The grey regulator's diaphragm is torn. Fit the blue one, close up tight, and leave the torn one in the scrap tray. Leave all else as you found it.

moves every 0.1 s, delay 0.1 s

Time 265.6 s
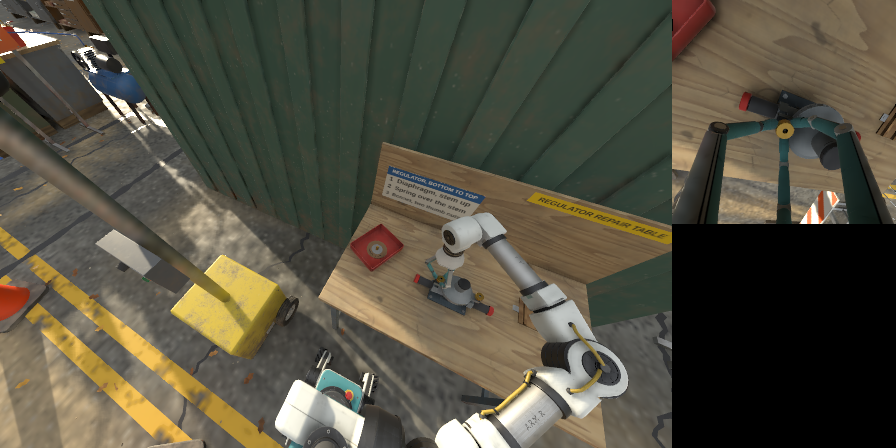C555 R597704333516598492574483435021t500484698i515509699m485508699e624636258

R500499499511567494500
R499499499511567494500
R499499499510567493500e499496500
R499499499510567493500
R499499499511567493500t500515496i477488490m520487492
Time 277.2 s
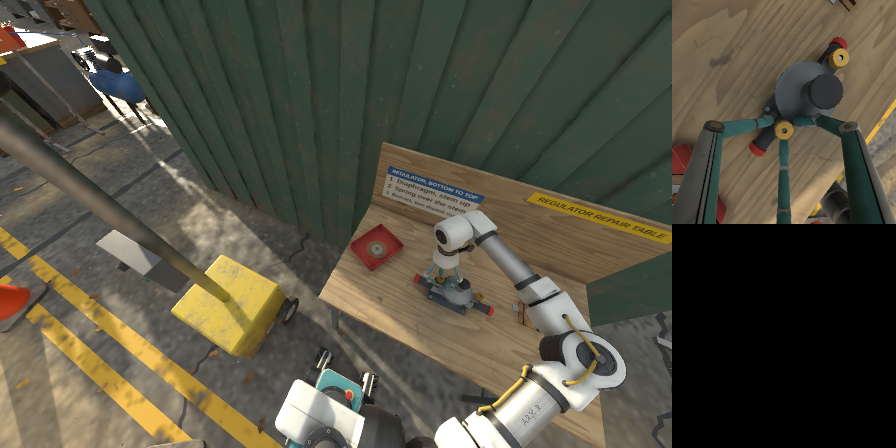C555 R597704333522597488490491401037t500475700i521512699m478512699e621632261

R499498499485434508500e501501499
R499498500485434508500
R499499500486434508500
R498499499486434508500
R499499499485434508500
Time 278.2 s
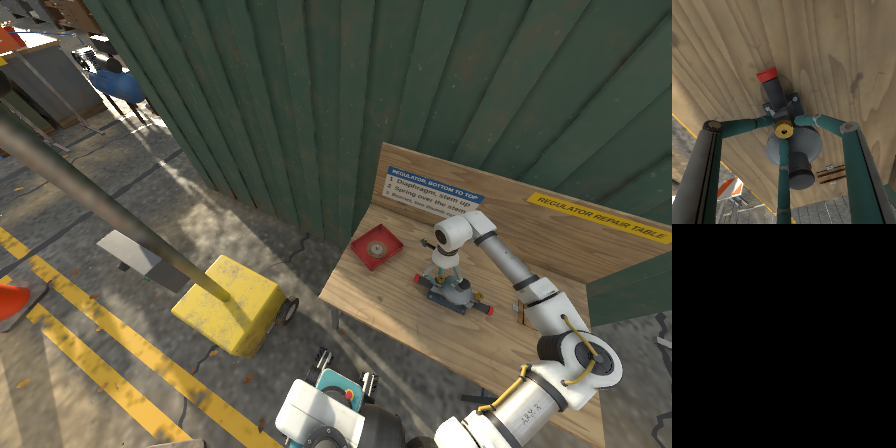C555 R597705333522597489592483534038t500474699i522513699m478512699e621633262

R499499499486434508500
R499499499486435509500
R499498499489443508500e503502496
R499498499492455507500
R499498500495472505500
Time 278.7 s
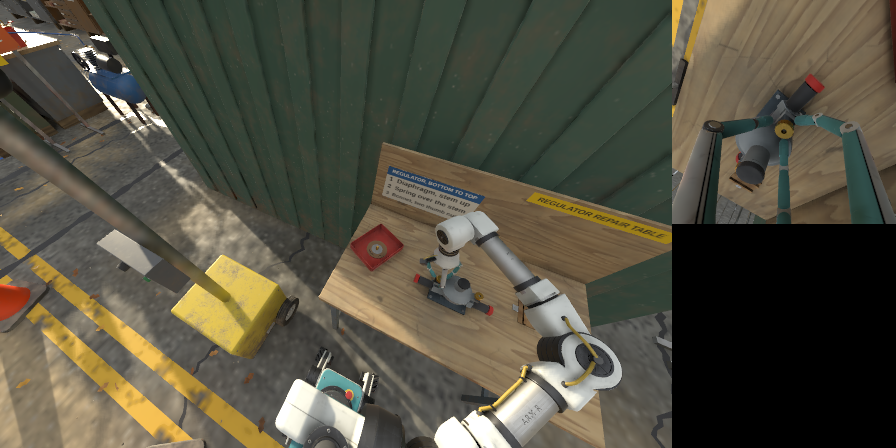C555 R597705333521597489523506597038t500474699i522513699m478512699e622635261

hold
R499499500
hold
hold
Rt500505500i496498500m504498500
R499498499501501500500
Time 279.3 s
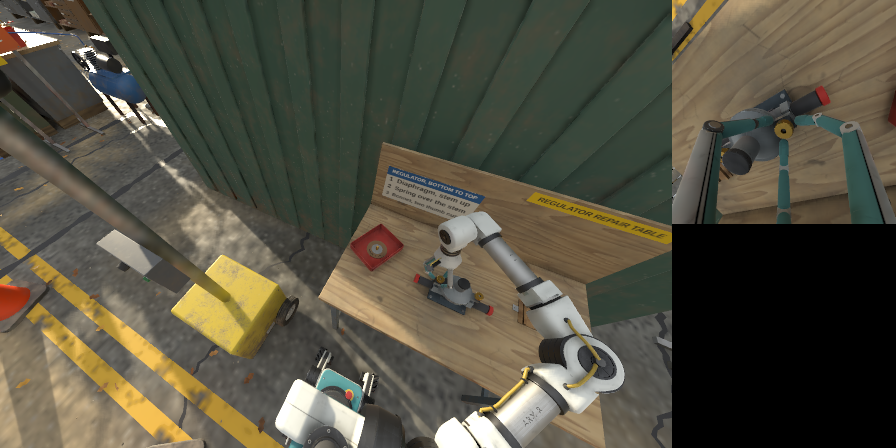C555 R597705333519598490498511599038t500474699i522513699m478512699e623635260

R499498499501502500500t500505500i496498500m504498500
R499498499501503500500t500505500i496498500m504498500
R499498499501505500500t500501500i499499500m501499500
R499499500502508500500t500505498i492495497m507496497
R499499499504517499500t500511496i485491494m515492494
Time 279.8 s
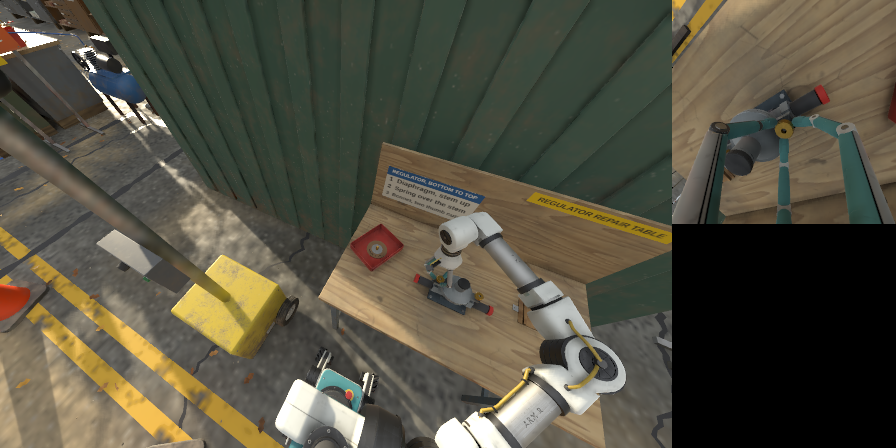C555 R597704333518598490502509600026t500481699i518510700m483510700e623635259

R499499499506528499500t500513495i482490493m517490493
R499498499508543497500t500512496
R499498499510556496500i482492494m515490494e502499496
R498498500511563495500
R498498500511566494500
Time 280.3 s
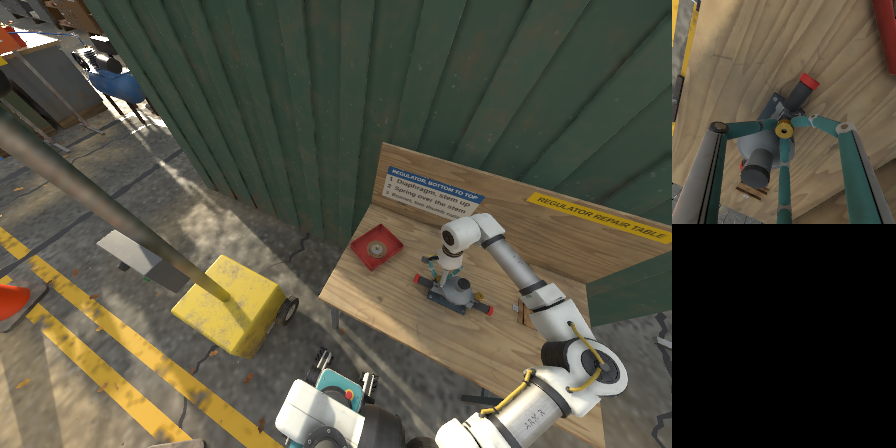C555 R597705332516598491549500587023t500483698i517509699m486509698e623635259

R499498500511566494500m515489494
R499498500511567494500e500497499
R499498500512567494500t500513496i480491492m517488493
R500499500512567493500t500515495i477489491m520486491
R500499499511567493500t500517494i475488489m523485489
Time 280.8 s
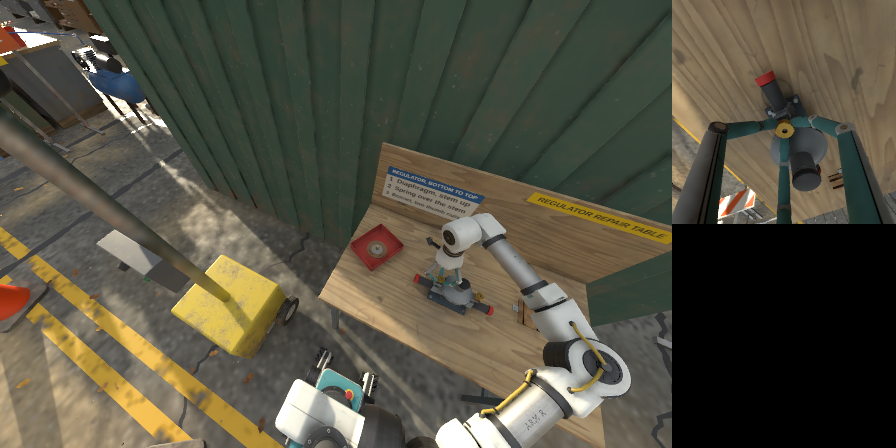C555 R597704333515598491599485503022t500483698i516509699m485509699e624634258

R500499499511567493500i476488490
R500499499511567494500e500497500
R500499499511566494500t500516495
R500499499511566494500
R500499499510567493500
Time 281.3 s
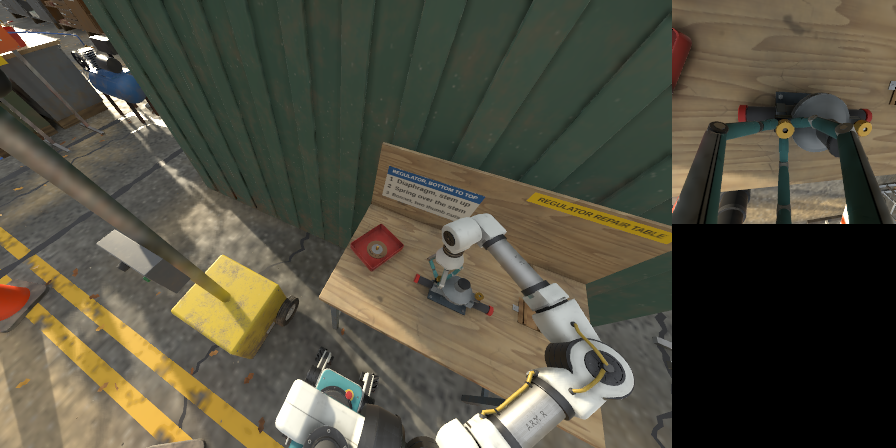C555 R597704333515599492551485415021t500484697i516509699m485508698e624633258

R500499499510567493500
R499499499510567493500e499497500
R499499498511567493500i476487489m523487491
R499499498511567493500
R500499499511567494500
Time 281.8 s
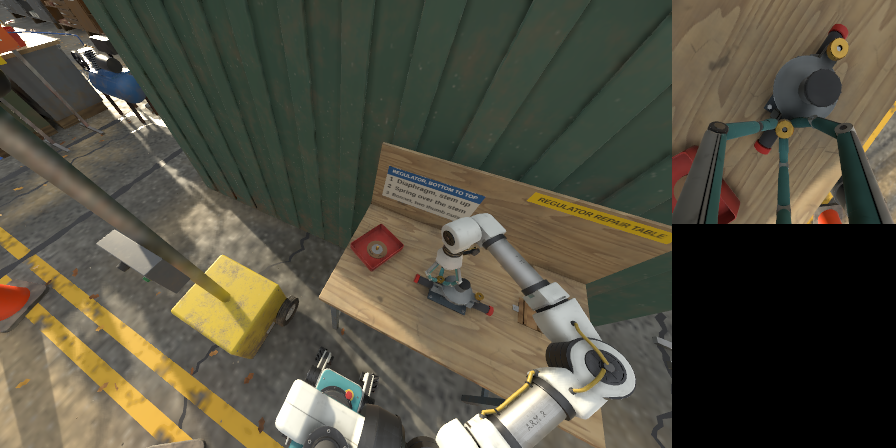C555 R597704333516598492452500412021t500483698i516509699m485508697e623632258

R500499499511566494500e499497500
R500499498510566494500t500518494m521487492
R499499498510567493500
R499499499510567493500
R499499499510565492500e497496503
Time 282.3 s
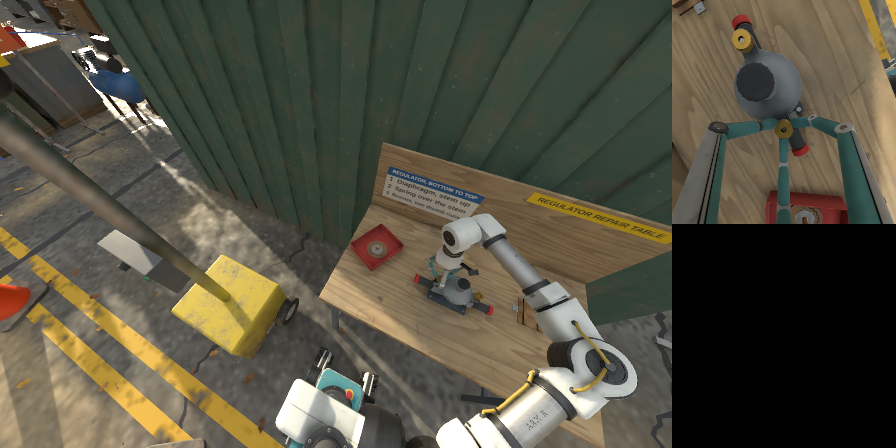C555 R597705333516598492401515497021t500483698i515508698m485508697e623631258

R499499499509557493500
R499499499507546493500
R499499499504529496500
hold
Ri478488491m523487491
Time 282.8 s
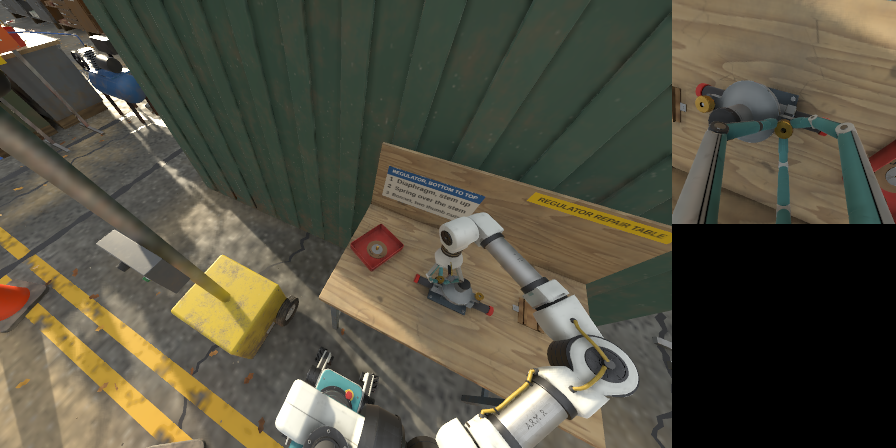C555 R597704332518598491431519570021t500483698i515509698m485508698e622629259

hold
hold
R499499499499498498500t500509497i489494496m512494496
R498499499498494498500t500499500i500500501m500500501
R498499500495484499500m499500500
R498499500493471500500t500498500i501500500m499501500
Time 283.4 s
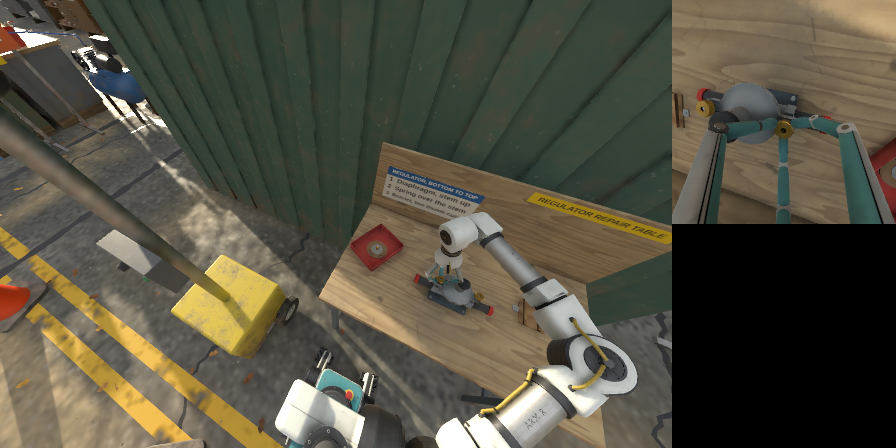C555 R597704332519598490432520571023t500482698i515510698m484508698e622629259

R498500500489456502500t500498500i501500499m499501499e496499506
R498499500487444504500t500498500i502500499m498502500
R498499500485437506500t500497500i503501500m498502500
R498499499485434507500i502501500m498502500
R499499499485434507500t500497500i502501501m498502500
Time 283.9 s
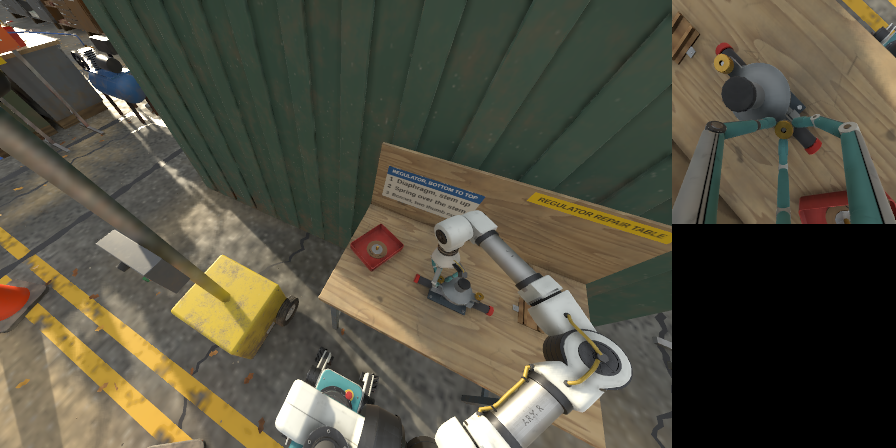C555 R597704332522597488403523509030t500479698i518511698m481510698e620629261

R499498499485434508500t500497501i502501502m498502501
R499498499485434508500i502501501e501502499
R499499500485434508500i502501501
R498499500485434508500
R498499499485434508500
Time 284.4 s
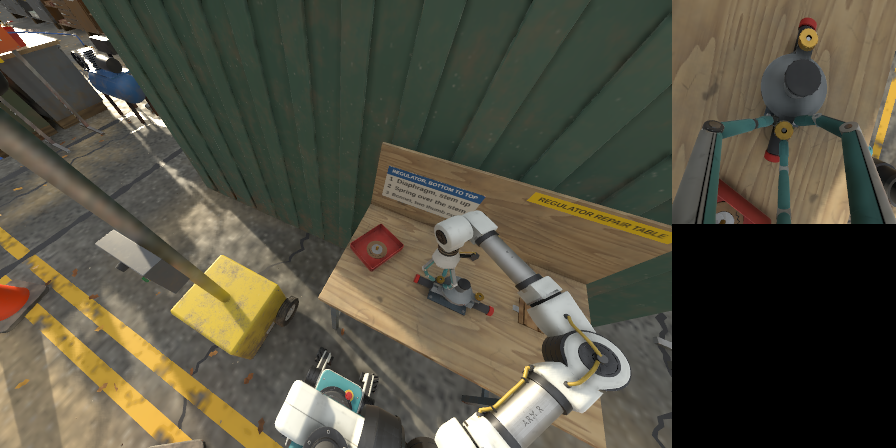C555 R597704332522597489442504418038t500474699i521513699m478512699e620629261

R498499499485434508500
R499499499485434508500e501501499
R499498500485434507500
R499498500486434508500
R498499499485434508500
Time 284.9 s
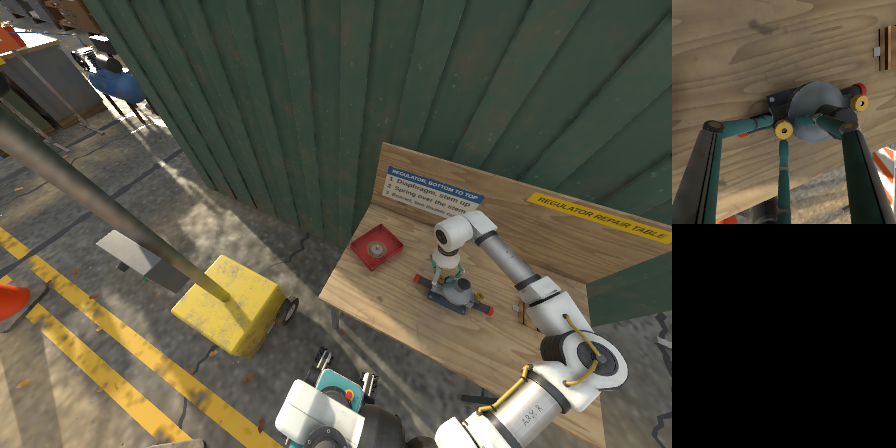C555 R597705333522597488540480410038t500474699i522513700m478513699e621631261

R499500499485435508500
R498499499485434508500
R498498499485434508500
R499498499485434508500e501500499
R499499500485434508500
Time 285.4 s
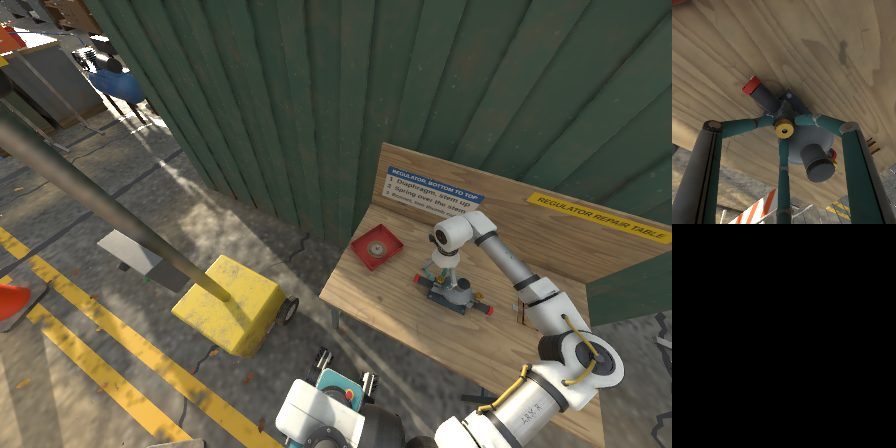C555 R597705333522597489597477493038t500474699i522513700m478513699e621633262

R499499500485434508500
R498498500485434508500
R499498499486434508500m499501500
R499499499487436508500
R499499499489444508500e503502496
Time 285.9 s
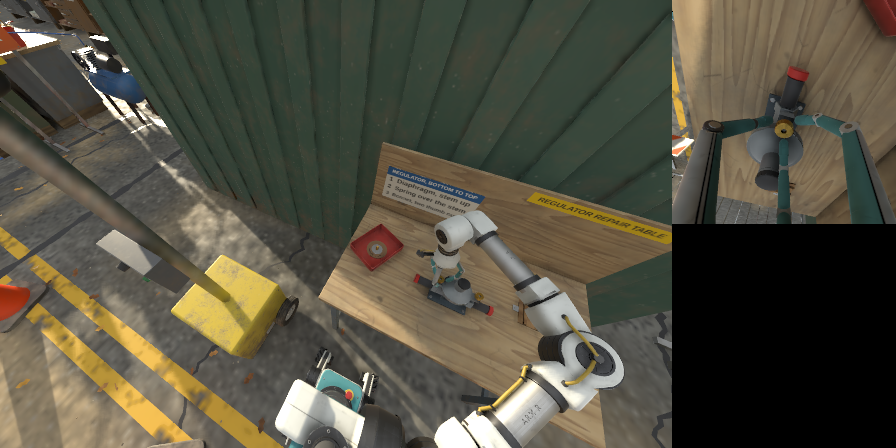C555 R597704332522597489557497582038t500474699i522513700m478512699e621633261

R499499500492455507500
R499498500495472505500
hold
hold
R498499499500499500500
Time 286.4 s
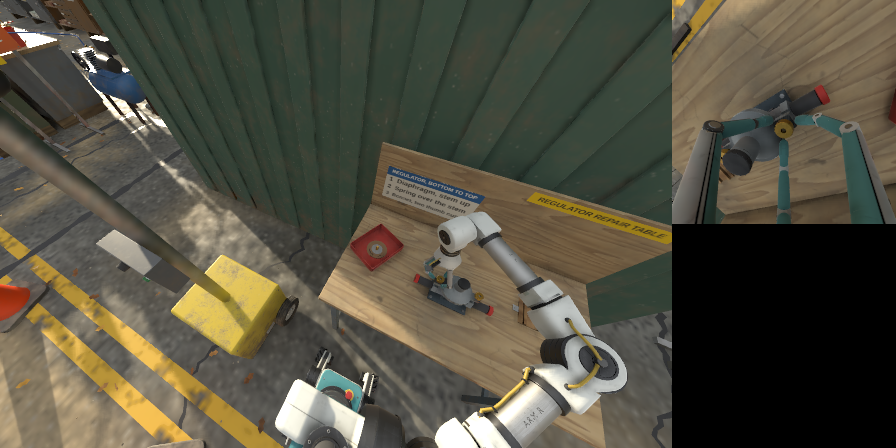C555 R597704333519598490499510599039t500474699i522513700m477513699e622634260

hold
R499499499
Rt500503500i497498500m502499500
R499499499500501500500t500505500i495497500m504498500
Rt500505500m504498500
